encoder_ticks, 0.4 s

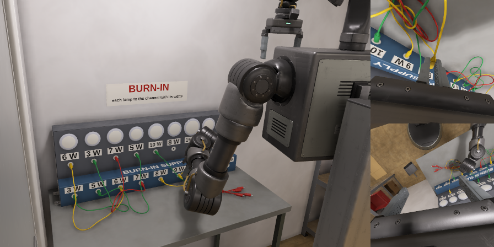R joints 153 -2 -98 103 -56 58 -150, 313 49 634, 0 0 -100, 0 100 0, 110. L joints 3 15 -7 113 -33 -99 83, 462 318 117, 32 30 -90, -67 74 0, 11. Torso joints 925. Base. Camera -603 600 712, 92 -23 -32, -23 -97 5
3794,2023,937,3221,1410,2710,339,110,2083,2215,1968,3333,1670,920,2992,11,925,0,0,2048

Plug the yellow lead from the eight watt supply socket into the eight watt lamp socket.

3794,2021,937,3220,1410,2710,339,110,2222,2113,2127,3203,1607,995,2620,0,925,0,0,2048
